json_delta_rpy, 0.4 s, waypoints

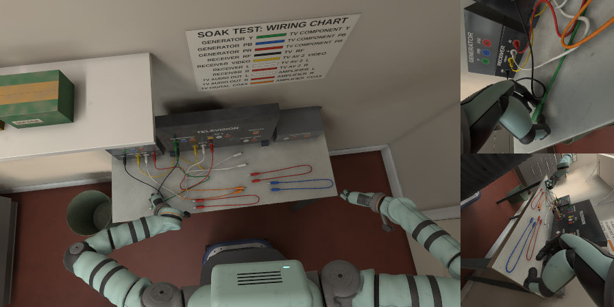R 344 -405 124, 39 -12 -91, 29 96 0, 8, tips 15 24 90, 15 54 92, 5 36 62. L 390 323 -1, -14 39 -91, -94 -33 0, 8, tips 14 -25 90, 15 -54 91, 6 -36 62. Base. Camera 225 44 1218, 28 -3 -96, -11 -99 0

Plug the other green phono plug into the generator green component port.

{"right": {"position": {"x": 0.5, "y": 0.0, "z": -0.4}, "thumb": {"thumb_x": -0.1, "thumb_y": -0.1, "thumb_z": 0.0}, "index": {"index_x": 0.0, "index_y": 0.0, "index_z": -0.6}, "middle": {"middle_x": 0.0, "middle_y": 0.1, "middle_z": 0.1}}, "left": {"position": {"x": -0.1, "y": -0.3, "z": -2.2}, "rotation": {"roll": -0.1, "pitch": 0.1, "yaw": 0.0}, "grip": 0.02, "thumb": {"thumb_x": 0.0, "thumb_y": -4.0, "thumb_z": 0.0}, "index": {"index_x": 0.0, "index_y": 4.0, "index_z": 1.0}, "middle": {"middle_x": 0.0, "middle_y": -0.7, "middle_z": -0.6}}, "base": {"forward": 0.0, "left": -0.1, "turn_left": 0.0}}
